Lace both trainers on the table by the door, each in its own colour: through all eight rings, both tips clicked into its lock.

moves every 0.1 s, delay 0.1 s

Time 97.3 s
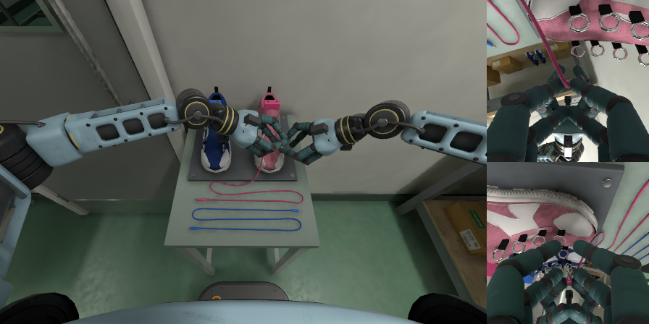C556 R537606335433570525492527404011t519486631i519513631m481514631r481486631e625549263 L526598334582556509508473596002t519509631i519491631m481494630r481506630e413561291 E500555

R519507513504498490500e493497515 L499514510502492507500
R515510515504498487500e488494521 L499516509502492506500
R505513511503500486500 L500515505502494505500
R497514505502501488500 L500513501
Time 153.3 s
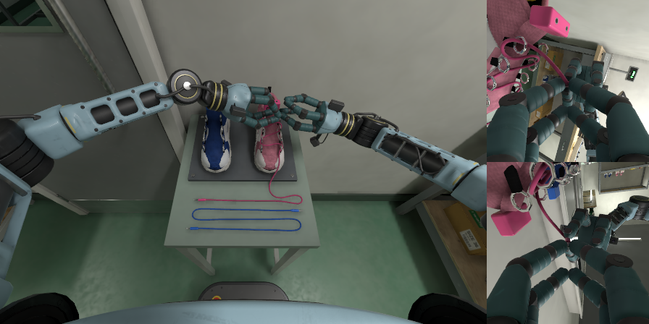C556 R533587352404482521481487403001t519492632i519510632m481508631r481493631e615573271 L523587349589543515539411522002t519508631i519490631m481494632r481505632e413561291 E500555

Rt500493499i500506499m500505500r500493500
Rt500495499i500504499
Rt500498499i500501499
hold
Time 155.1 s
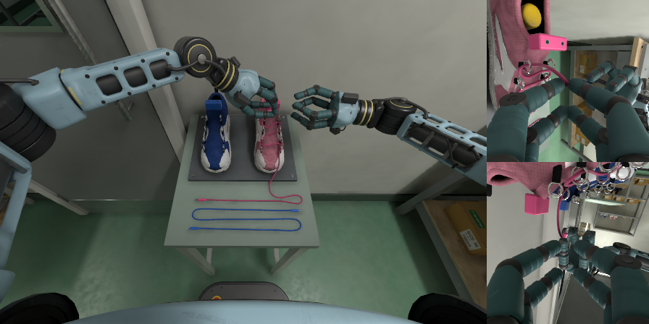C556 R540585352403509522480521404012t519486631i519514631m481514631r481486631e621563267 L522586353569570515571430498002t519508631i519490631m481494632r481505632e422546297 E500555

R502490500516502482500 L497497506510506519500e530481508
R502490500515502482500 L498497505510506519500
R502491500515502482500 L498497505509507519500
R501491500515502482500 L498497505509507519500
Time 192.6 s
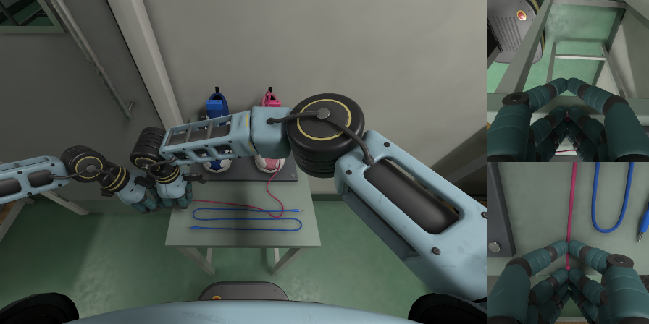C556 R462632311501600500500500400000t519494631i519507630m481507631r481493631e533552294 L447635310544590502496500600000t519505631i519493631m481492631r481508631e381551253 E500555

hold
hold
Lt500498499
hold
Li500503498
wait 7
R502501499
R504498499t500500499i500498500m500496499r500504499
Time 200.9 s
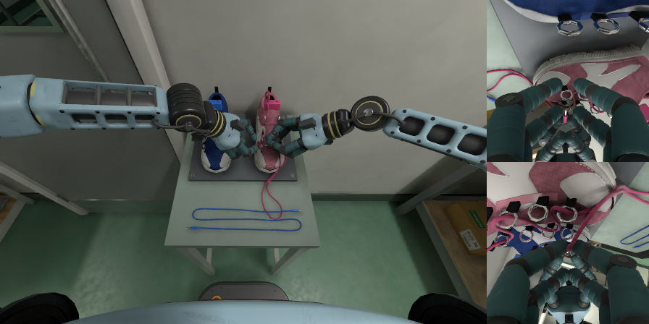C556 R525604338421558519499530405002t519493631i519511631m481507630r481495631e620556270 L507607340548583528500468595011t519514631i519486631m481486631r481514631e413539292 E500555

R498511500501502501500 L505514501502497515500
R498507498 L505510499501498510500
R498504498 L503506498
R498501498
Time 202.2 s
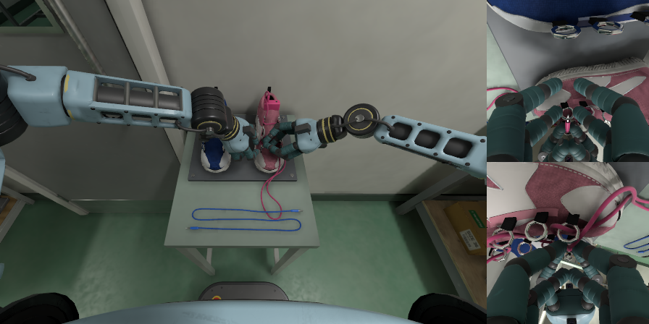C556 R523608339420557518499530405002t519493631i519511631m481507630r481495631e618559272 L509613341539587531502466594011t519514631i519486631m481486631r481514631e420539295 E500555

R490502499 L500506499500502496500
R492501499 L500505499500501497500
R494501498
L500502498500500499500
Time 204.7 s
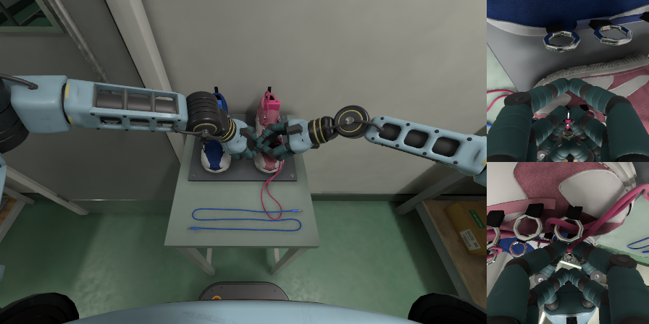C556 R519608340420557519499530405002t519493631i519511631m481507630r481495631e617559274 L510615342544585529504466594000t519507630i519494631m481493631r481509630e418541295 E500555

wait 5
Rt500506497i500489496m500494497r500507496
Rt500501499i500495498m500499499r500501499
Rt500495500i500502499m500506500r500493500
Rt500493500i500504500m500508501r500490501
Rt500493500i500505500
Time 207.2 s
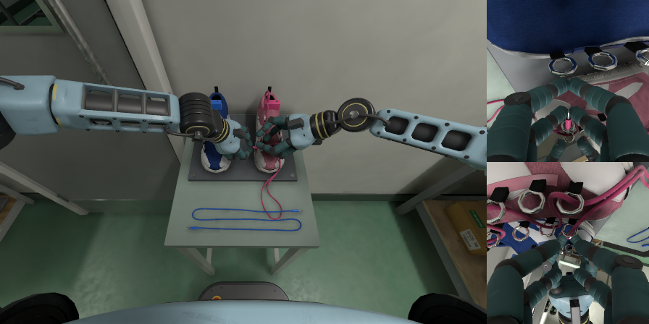C556 R519603339422560518499528404014t519485631i519515631m481515631r481485631e617554275 L503613342538586535505460592000t519507631i519494631m481493631r481509630e416539293 E500555

R499497500494502491500 L492485495514498516500
R499498501493502490500 L493484495515497517500
R498498501493502490500 L494484496515498517500
R498498500493502490500 L495484496515499517500
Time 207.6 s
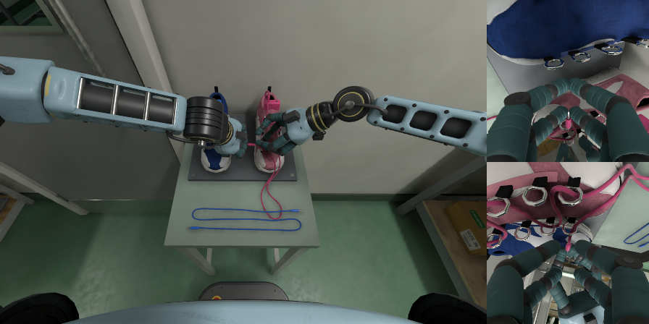C556 R519602339429569514500520402014t519485631i519515631m481515631r481485631e614549278 L500608341520584551512447584000t519507631i519494631m481493631r481509630e421531294 E500555

R498498500493502490500 L497484496515500516500
R499499500493503490500 L499483496515501516500
R499499501494503490500 L500483496515501516500
R498499501494502490500 L500483497515501516500e529487503
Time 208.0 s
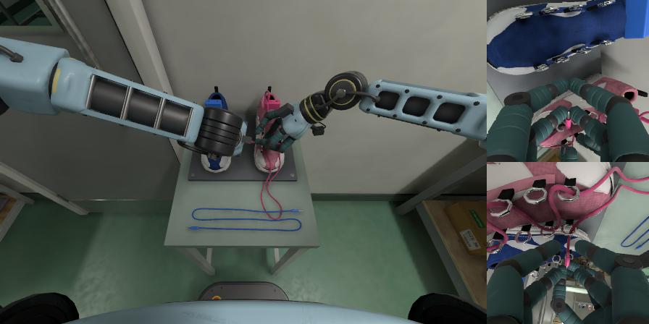C556 R519602340438578510498512401014t519485631i519515631m481515631r481485631e610545282 L499602341504576565525436573000t519507631i519494631m481493631r481509630e428525295 E500555

R498499500494502491500 L500485497514501515500
R499499500495502492500 L500487497512501513500
R497500499496501494500 L500491497508501509500
R494501499 L500495498505501505500
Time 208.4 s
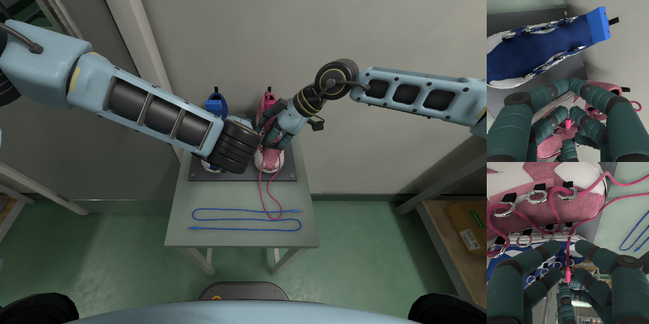C556 R518602341446584506497505400014t519485631i519515631m481515631r481485631e606542286 L499597341494565576536431562000t519507631i519494631m481493631r481509630e436521295 E500555

R492502499 Lt500499499i500503498
R491503499
R491503499 L499501498
R493503498 Lt500498500
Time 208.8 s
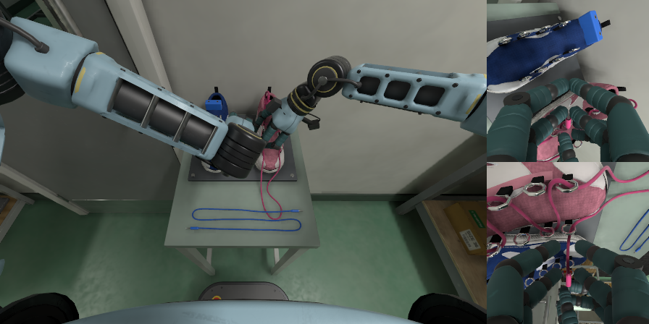C556 R516602341447585505497504400014t519485631i519515631m481515631r481485631e604542287 L499596341493564577538430561000t519508630i519494630m481493631r481509630e437521295 E500555

R495502498 Li500503499
R497501498
Lt500498499
hold
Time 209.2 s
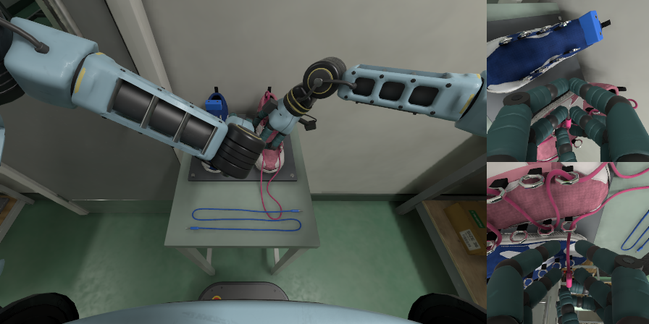C556 R514603341447585505498504400014t519485631i519515631m481515631r481485631e603542288 L499596341494564577538430561000t519507630i519494630m481493631r481509630e437521295 E500555

hold
R500500497t500505500i500495500m500495500r500505500
R500500496
R500500496500501500500t500505500i500495500m500495500r500505500
Rt500505500i500495500m500495500r500505500
Rt500505500i500495500m500497500r500501500
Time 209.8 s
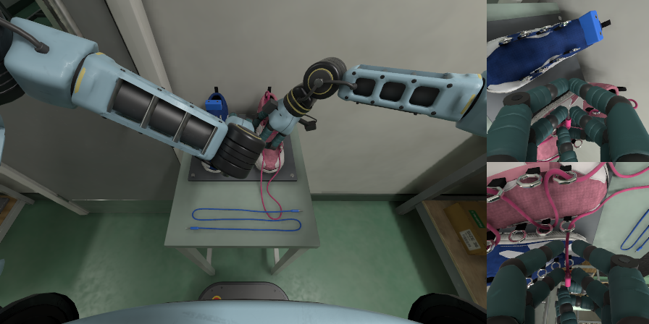C556 R514603340447585505497504400005t519490631i519511631m481511631r481489631e603542288 L499596341494564577538430561000t519507630i519494630m481493631r481509630e437521295 E500555

Rt500505500i500495500m500500499
Rt500501500i500499500m500497499r500504499
Rt500503498i500495497m500492496r500509496
Rt500505497i500491495m500488495r500512495
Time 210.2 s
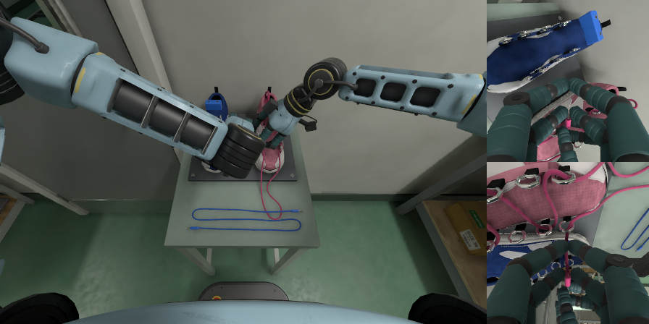C556 R514603340447585505497504400000t519493631i519508631m481510631r481490632e603542288 L499596341494564577538430561000t519507630i519494630m481493631r481509630e437521295 E500555

Rt500506497i500490495m500487495r500513495
Rr500512495
Lr500496499
Lt500501500i500501499m500502499r500498499
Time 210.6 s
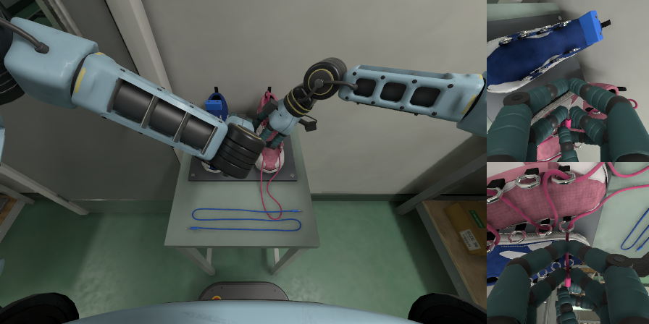C556 R514603340447585505497504400000t519494630i519506630m481509631r481491631e603542288 L499596341494564577538430561000t519507630i519494630m481493631r481509630e437521295 E500555

Lt500504500i500496500m500497499r500502500
Lt500506500i500493500m500493500r500504500
Lt500505501i500493501r500505501
hold
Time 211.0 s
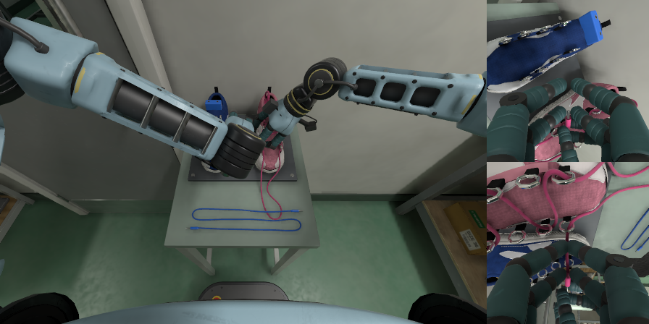C556 R514603340447585505497504400000t519494630i519506630m481509631r481491631e603542288 L499596341494564577538430561007t519512631i519489631m481488631r481512631e437521295 E500555

Lr500502500
Lt500501500
L499500498
L498497496
L495494493499500499500
L487492487497501495500
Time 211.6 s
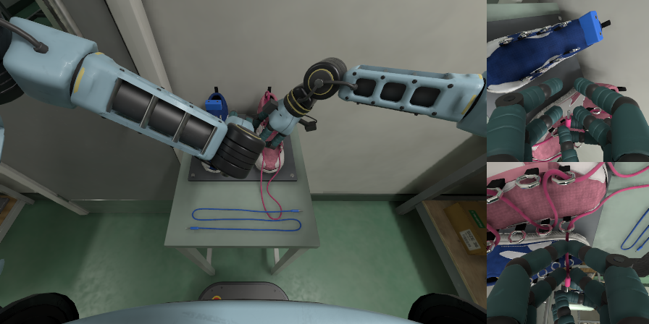C556 R514603340447585505497504400000t519494630i519506630m481509631r481491631e603542288 L499595340494564577538430561011t519514631i519487631m481486631r481514631e436520294 E500555

R498499498 L478492482494502491500
R494493498501500501500 L474495482491503487500
R488486498502501502500 L475500485489503484500
R482478497502501504500 L480505490489504482500e448513481
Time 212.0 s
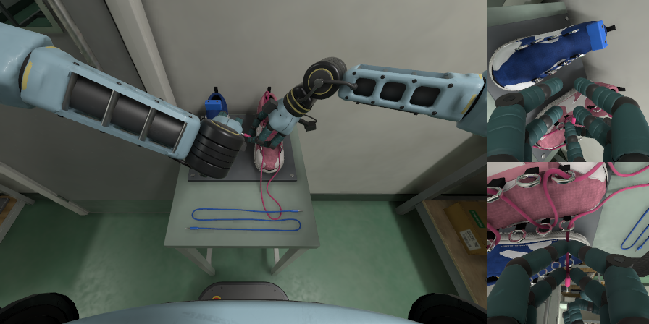C556 R513601340446584506497505400000t519494630i519506630m481509631r481491631e603542288 L492593335503570572532431565011t519514631i519487631m481486631r481514631e420520289 E500555

R478472497502501506500 L485508494488504482500
R476468496502502507500 L489509497488504482500
R475467496503502507500 L490510498489504482500
R475466496503502507500 L491509498490504484500
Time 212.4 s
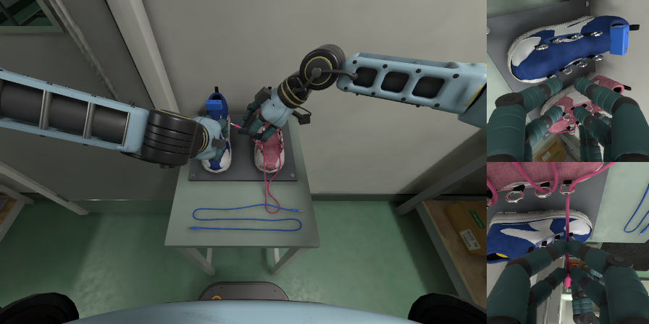C556 R506591340441580509494507400000t519494630i519506630m481509631r481491631e601538289 L488596333522576561520436574011t519514631i519487631m481486631r481514631e404525282 E500555

R477467496503502506500 L493508498492503487500
R487467496503503504500 L496505498495502492500
R502470495502504501500e498487498
R525481496501506495500
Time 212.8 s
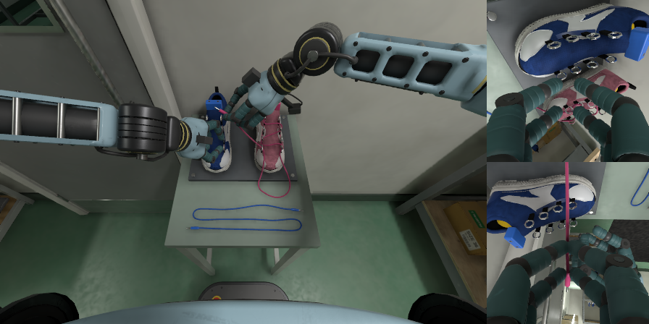C556 R499579339437576514491510401000t519494630i519506630m481509631r481491631e601534288 L486598333535577553514440579011t519514631i519487631m481486631r481514631e398529278 E500555

R544493496500507490500
R556502497500507487500
R560506498499507486500 L502501499500500500500
R560512498498507486500 L510501501499500498500
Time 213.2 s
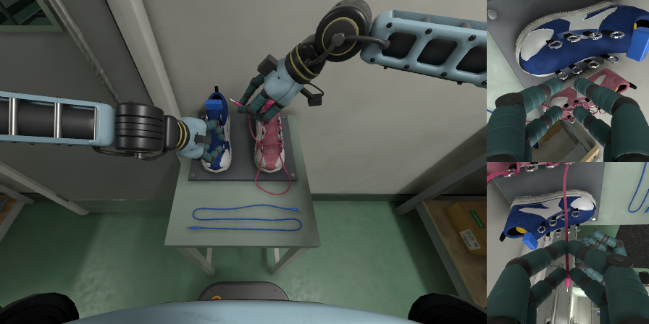C556 R514576339446582519484512402000t519494630i519506630m481509631r481491631e608530281 L486598333536577553514440579011t519514631i519487631m481486631r481514631e398529278 E500555

R558518499498507486500 L520501503497501496500e518498517
R555525500498507488500 L533500506495502493500e525498523
R553531501498507489500 L542499508494502491500e530500526
R551536501498506491500 L547499509494502490500e533504527
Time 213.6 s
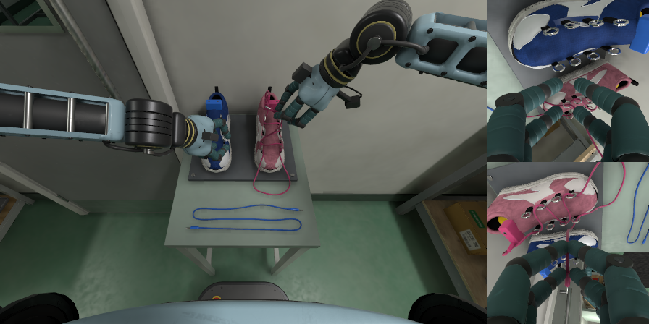C556 R532581339459589521478513403000t519494630i519506630m481509631r481491631e614531276 L492598335540577550512442580011t519514631i519487631m481486631r481514631e402529281 E500555

R546537502499505492500 L548498509494502489500e535507526
R534539504502502495500 L548498508493503489500e534509524
R522541506504498498500 L548498508493503488500e533511522
R510541508506495502500 L548499508493503488500e535513521
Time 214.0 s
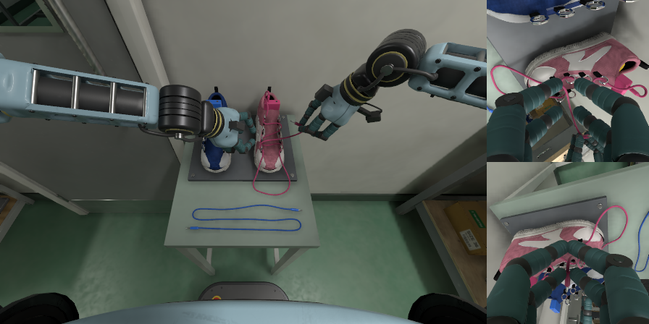C556 R548596341469592523474515405000t519494630i519506630m481509631r481491631e619537271 L510597339551575541507448585011t519514631i519487631m481486631r481514631e414530291 E500555

R502539509507493504500 L547500508494502488500
R497536509508492504500 L542504508493502488500
R495532509509490504500 L533510506493503487500
R492525509511487504500 L520515504493503487500
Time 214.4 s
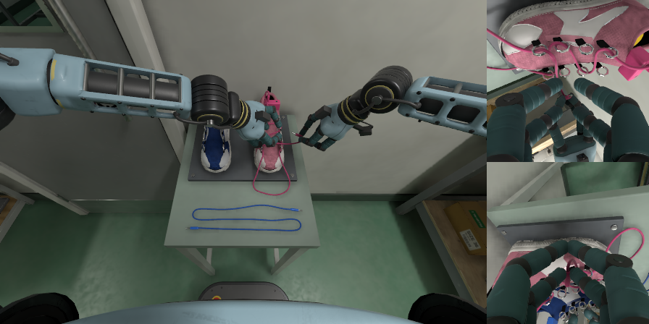C556 R550609345463589527482521404000t519494630i519506630m481509631r481491631e619543271 L526597342562571533503456590011t519514631i519487631m481486631r481514631e424535296 E500555

R490518508511486504500 L509518502494502488500
R489512507511487504500 L503517501495502490500
R491509504509489503500 L500514499496502492500
L500509498
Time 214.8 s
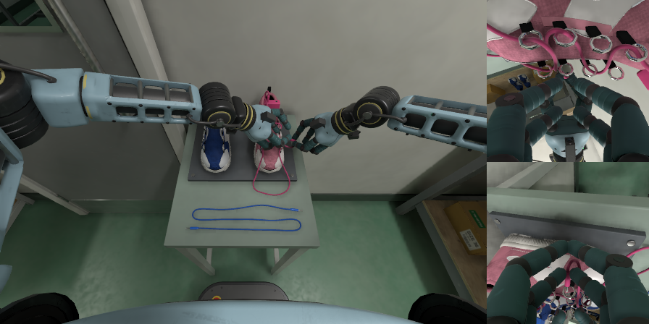C556 R547615348454583531496533406000t519494630i519506630m481509631r481491631e619547272 L531603344572564525500463593011t519514631i519487631m481486631r481514631e424544297 E500555

R497503499 L500505497499500498500
R499500499501499500500
hold
R499500498
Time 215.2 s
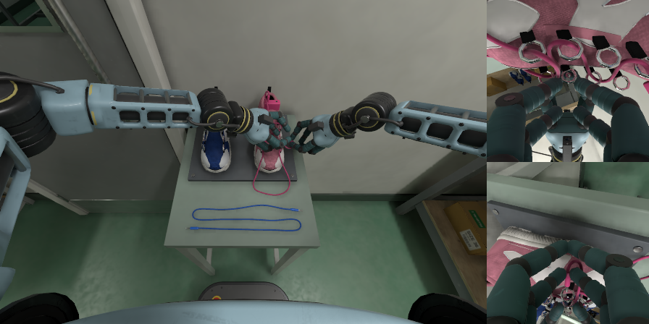C556 R546616349452582532500536407000t519494630i519506630m481509631r481491631e619547272 L531604344575562524500464593011t519514631i519487631m481486631r481514631e423546297 E500555

hold
hold
L499500497
hold
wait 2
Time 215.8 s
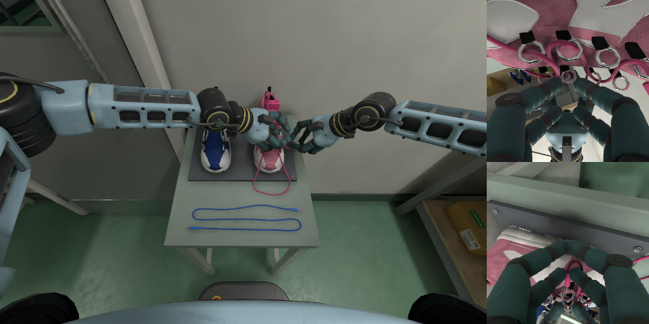C556 R546616349452582532500536407000t519494630i519506630m481509631r481491631e619547272 L531604345574562524500464593011t519514631i519487631m481486631r481514631e423546297 E500555

R499500499502497500500 L500501497
R498499500503495500500
R496498500502495500500 L500502497
R493498498 L500502497
R491498496 L499503497
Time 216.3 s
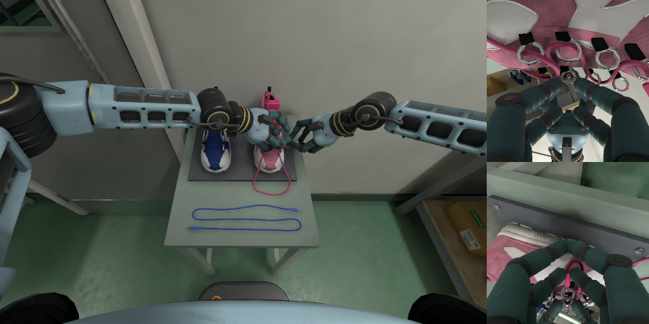C556 R545616350450581531504538408000t519494630i519506630m481509631r481491631e619548273 L531605345574562524500464593011t519514631i519487631m481486631r481514631e423546297 E500555

R490497496 L499503497
R490497496 L499502498
R491497497 L500502498
R492497497e490497511 L500502498
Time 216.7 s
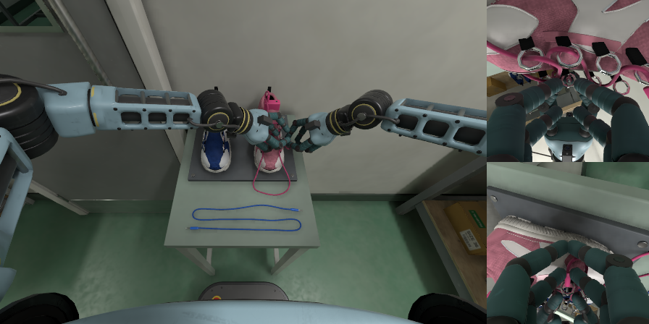C556 R542615349450581531504538408000t519494630i519506630m481509631r481491631e618547274 L531606345574562524500464593011t519514631i519487631m481486631r481514631e424547297 E500555

R493497497 L500502497
hold
hold
hold
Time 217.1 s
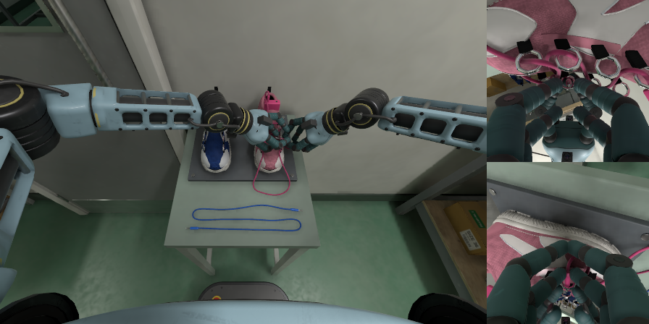C556 R540614349450581531504538408000t519494630i519506630m481509631r481491631e617546275 L531606345575562524500464593011t519514631i519487631m481486631r481514631e424547297 E500555

Li500499500
hold
Lt500495500i500505500m500505500r500496500
Li500505500
L500500497t500495500i500505500
Lt500495500i500505500m500505500r500496500
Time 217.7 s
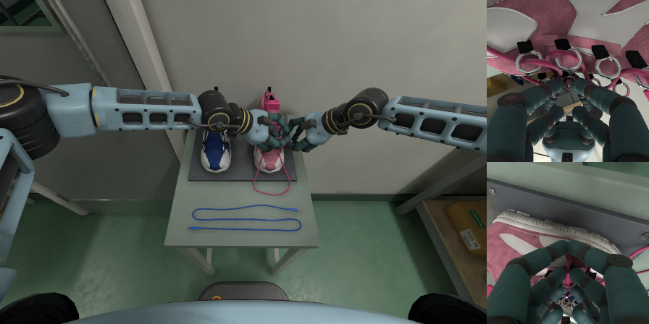C556 R540614349450581531504538408000t519494630i519506630m481509631r481491631e617546275 L531606345574562524500464593004t519510631i519490631m481490631r481511631e424547297 E500555

Lt500495500i500505500m500505500r500496500
Lt500500499i500501500r500496500
Lt500501499i500500499m500505500r500496500
Lm500505500r500495500
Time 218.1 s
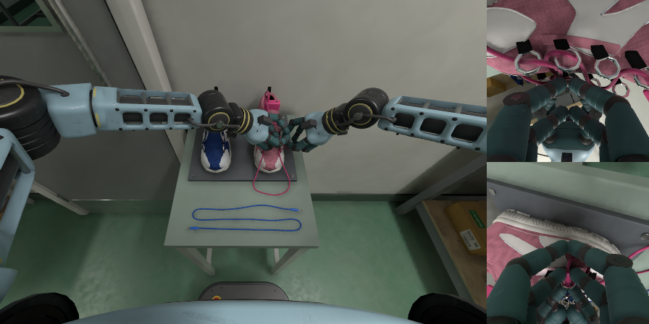C556 R540614349450581531504538408000t519494630i519506630m481509631r481491631e617546275 L531606345574562524500464593001t519509631i519491632m481494631r481508631e424547298 E500555

Lm500506500r500495500
Lr500494499
Lr500493499
Lt500497499i500506498m500508496r500492496
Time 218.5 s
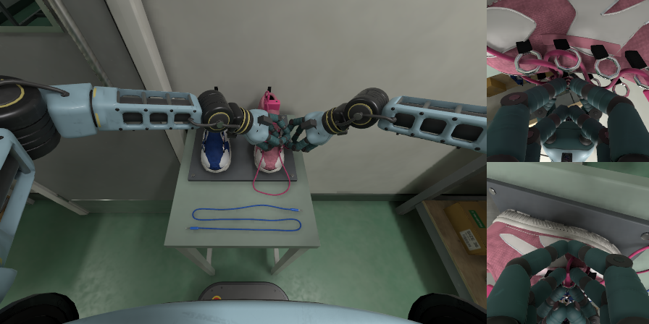C556 R540614349450581531504538408000t519494630i519506630m481509631r481491631e617546275 L531606345574562524500464593002t519509631i519491631m481495633r481507633e424547297 E500555

Lt500496499m500509495
Lr500492496
hold
hold
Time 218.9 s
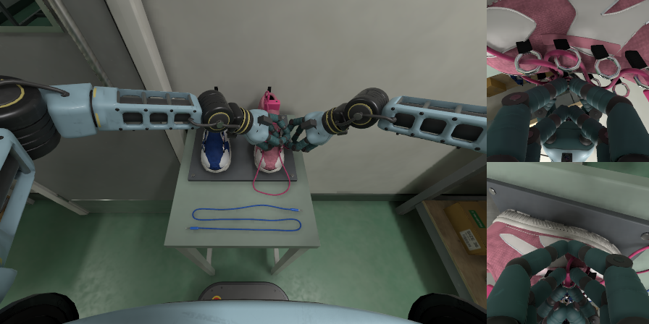C556 R540614349450581531504538408000t519494630i519506630m481509631r481491631e617546275 L531606345574562524500464593000t519508631i519492631m481495632r481507632e424547298 E500555

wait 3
Lt500498499i500504498m500507497r500493497
Lt500501499i500500499m500500498r500499498
Lt500504500i500496500m500493499r500505499
Lt500505500i500494500m500491499r500507499
Lt500505501
Lt500503500
